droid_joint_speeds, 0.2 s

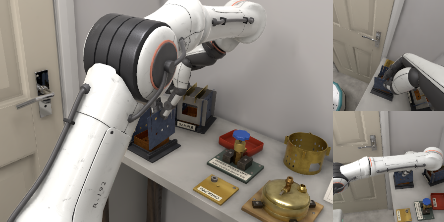R joints -12 32 67 4 111 -110, 577 264 118, -32 0 -95, 0 100 0, 0, tips 21 58 176, 34 74 178, 8 76 177, -14 60 80, -31 59 72. Torso joints 270. Base. Camera -27 -287 523, 67 59 -45, 68 -73 5

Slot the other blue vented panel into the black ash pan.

[-0.01, 0.00, 0.01, 0.00, -0.03, 0.04, 1.00, 0.000, 0.000, 0.000, 0.000, 0.000, 0.000, 0.000, 0.000, 0.000, 0.000, 0.000, 0.000, 0.000, 0.000, 0.000, 0.000, 0.000, 0.000, 0.00]
